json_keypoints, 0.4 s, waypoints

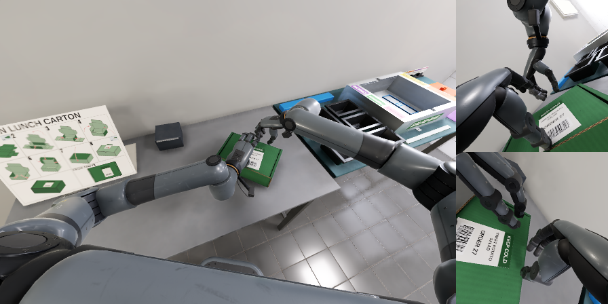R 630 -80 912, 1 0 -100, 56 83 1, 31, tips 17 23 124, 26 71 125, 6 71 125, -15 72 121. L 534 -20 930, 65 -22 -73, -69 23 -68, 96, tips 17 11 122, 29 -101 125, 6 -105 124, -18 -105 121. Base. Head 8 52. Camera 124 11 1445, 61 9 -79, 14 -99 0
{"right": {"points": [629.3, -80.2, 1032.2, 615.9, -101.3, 912.1, 644.5, -58.7, 912.4], "thumb": [17.0, 23.2, 123.8], "index": [25.7, 70.9, 124.6], "middle": [5.6, 71.1, 124.8], "ring": [-14.8, 71.6, 120.7]}, "left": {"points": [456.5, 5.9, 1017.8, 494.2, -6.7, 890.6, 574.6, -33.2, 969.9], "thumb": [16.6, 10.8, 122.3], "index": [28.6, -101.3, 125.0], "middle": [5.6, -104.9, 124.4], "ring": [-17.8, -104.8, 121.3]}, "base": [0.0, 0.0, 0.000], "head": [0.141, 0.909]}

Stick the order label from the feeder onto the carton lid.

{"right": {"points": [629.7, -80.1, 1032.0, 616.2, -101.3, 911.8, 644.9, -58.6, 912.1], "thumb": [17.1, 22.8, 123.9], "index": [25.6, 70.8, 125.2], "middle": [5.6, 70.6, 124.3], "ring": [-15.3, 72.3, 120.7]}, "left": {"points": [462.3, 5.2, 1016.0, 500.2, -7.4, 888.9, 580.5, -33.9, 968.3], "thumb": [16.8, 10.8, 122.9], "index": [28.6, -104.7, 123.7], "middle": [5.6, -105.1, 124.3], "ring": [-17.4, -104.8, 121.4]}}
